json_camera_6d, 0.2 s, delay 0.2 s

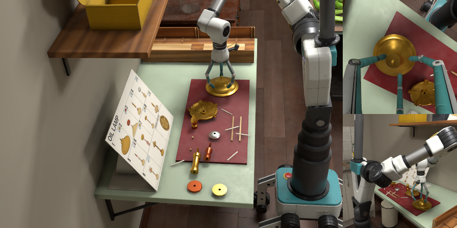R 227 -141 2067, 10 73 67, -13 68 -72, 71, tips 0 -51 200, 32 19 199, -32 19 200. Base. Camera 2134, -10 -75 -65
{"arm": {"position": [0.227, -0.141, 2.067], "rotation": [0.987, 0.013, -0.159, -0.125, 0.679, -0.724], "gripper": 0.071, "thumb": [0.000, -0.051, 0.200], "index": [0.032, 0.019, 0.199], "middle": [-0.032, 0.019, 0.200]}, "base": [0.000, 0.000, 0.000]}

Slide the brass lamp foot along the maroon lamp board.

{"arm": {"position": [0.228, -0.141, 2.070], "rotation": [0.987, 0.014, -0.160, -0.129, 0.658, -0.742], "gripper": 0.049, "thumb": [0.000, -0.017, 0.195], "index": [0.032, 0.019, 0.199], "middle": [-0.032, 0.019, 0.199]}, "base": [0.000, 0.000, 0.000]}
